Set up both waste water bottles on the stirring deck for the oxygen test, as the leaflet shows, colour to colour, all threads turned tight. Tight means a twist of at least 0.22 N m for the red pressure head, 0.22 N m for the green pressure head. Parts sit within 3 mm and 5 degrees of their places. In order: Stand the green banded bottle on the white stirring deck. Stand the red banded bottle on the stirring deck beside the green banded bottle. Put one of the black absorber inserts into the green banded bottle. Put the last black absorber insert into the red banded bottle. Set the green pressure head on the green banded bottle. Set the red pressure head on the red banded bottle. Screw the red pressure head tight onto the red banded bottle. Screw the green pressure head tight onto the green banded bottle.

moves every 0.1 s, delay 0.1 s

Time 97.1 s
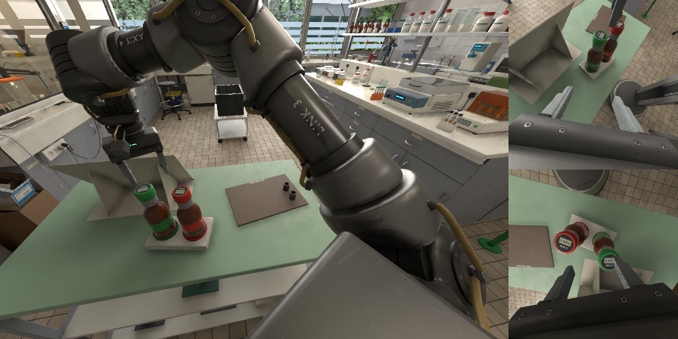C539 R428582344500600500423500436071e492501327 L371573311552577536556500417073e368519225 E461539

R487502501500452501500e488508494
R489502500500453500500e489508494
R490503500500452500500e490508495
R491504500500453500500e491507496
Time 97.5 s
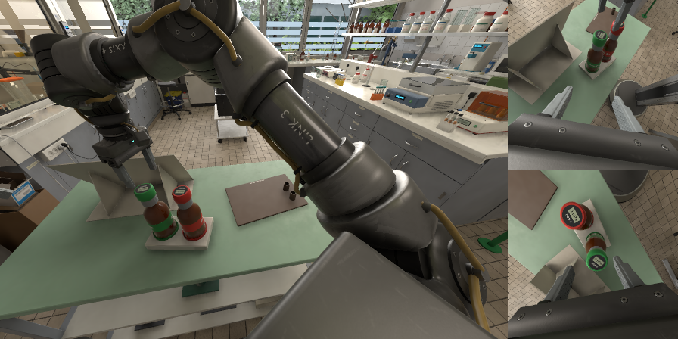C539 R422583344500600500491500400071e485505323 L371573311552577536556500417073e368519225 E461538

R492504501500452500500e493506496
R495505500500453500500e495505498
R496505500500453501500e497505501
R497505500500453501500e497505501
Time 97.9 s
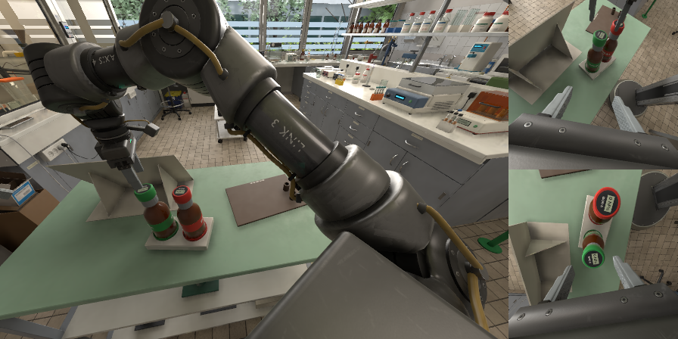C539 R419585344500600500557499418071e483507323 L371574311553577536556500417073e368519225 E461538

R498504501500454500500e498503500
R499503500500462500500e499500499
R500503499500472500500
R501503499500485500500
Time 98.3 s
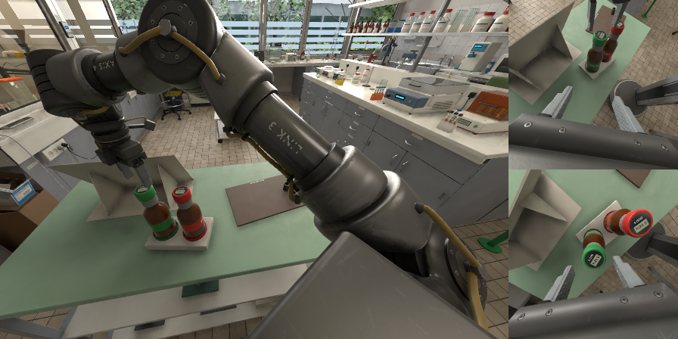C539 R418587344500600499594500466071e482508322 L371573311552577536556500417073e368519225 E461538

hold
R500500501
hold
hold
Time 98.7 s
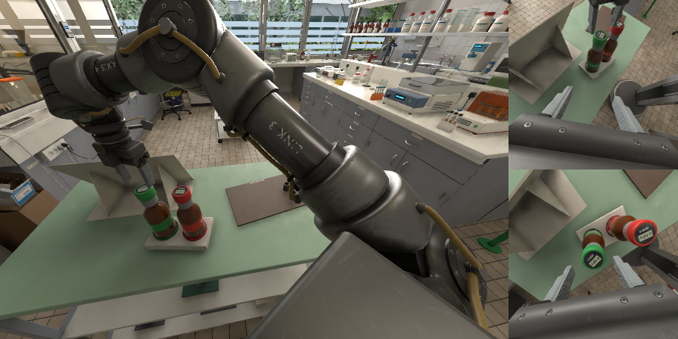C539 R418587344500600499596500474071e482508322 L371573311552577536556500417073e368519225 E461538

hold
R500509499
R501519499
R501527499e498516514
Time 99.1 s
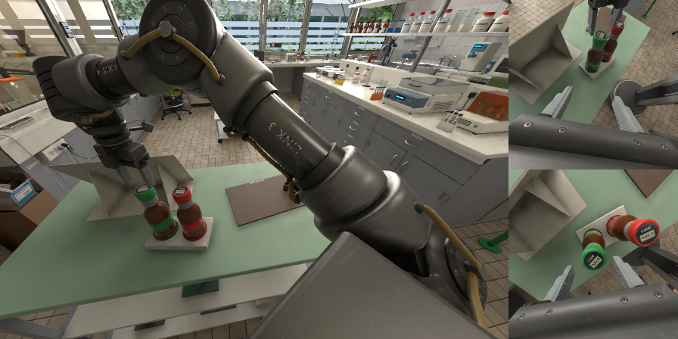C538 R418591344500600500596500473071e482509324 L371573311552577536556500417073e368519225 E461538

R500529500500500500494e497518514
R500523500e498514510
R500515500
R500507500
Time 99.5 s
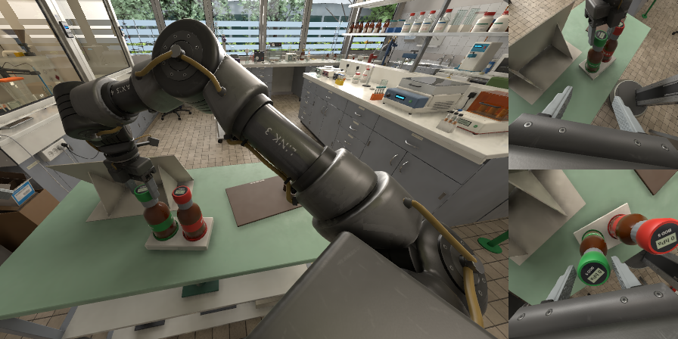C539 R418601344500600499596500473065e481515328 L371574311553577536556500417073e368519225 E461538

hold
hold
R500500500500500500473
hold
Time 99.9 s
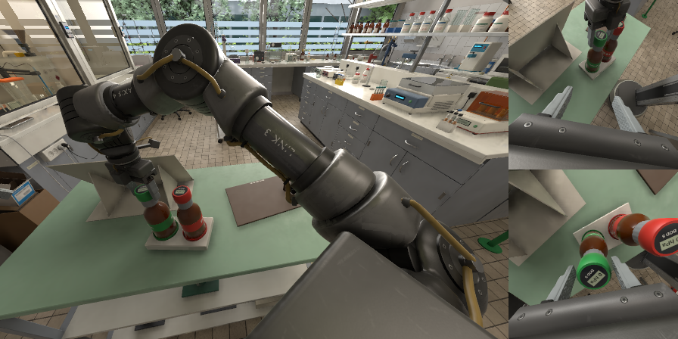C539 R418601344500600500596500473058e481516328 L371574311552577536556500417073e368519225 E461538

hold
hold
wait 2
R500500500500522500500
R500501500500545500500
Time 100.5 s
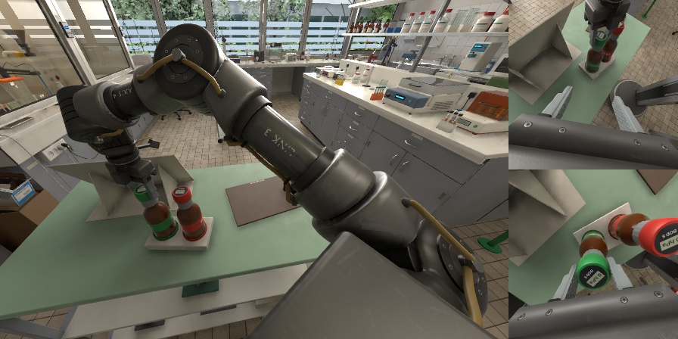C539 R418602344500600500595500470051e480517329 L371574311552577536556500417073e368519225 E461538

R500501500500554500500
R500501500500555500500
R500501500500555500500
R500501500500554500500e499509504
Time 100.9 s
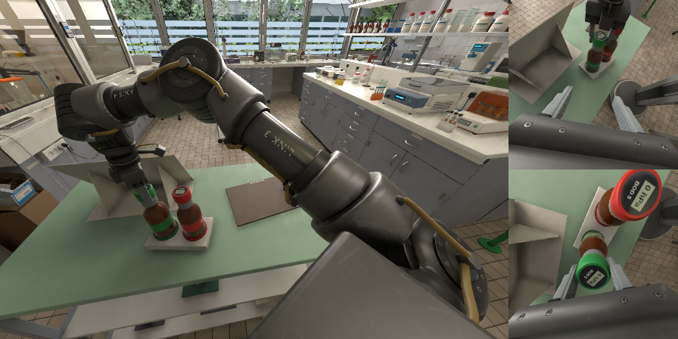C539 R418602344500600500554500416051e480520331 L371574311552577536556500417073e368519225 E461538

R500502500500555500500e500504502
R500502500500555500500e501500500
R500502500500555500500
R500502501500555500500e500502501
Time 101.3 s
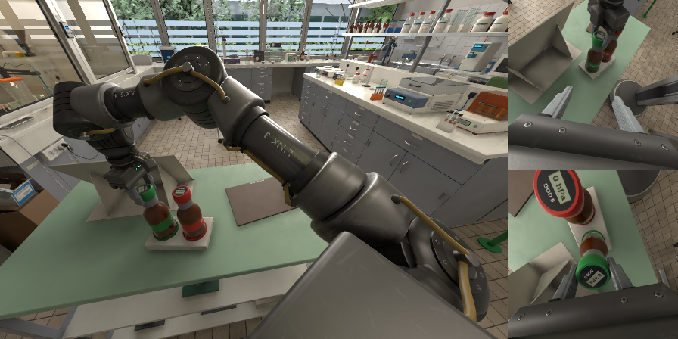C538 R418602344500600500477500403051e479522332 L371573311552577536556500417073e367519225 E461538

R500501501499555500500e502499501
R500502500500555500500e502498500
R500502500500555500500e500500500
R500502500500554500500e500502501
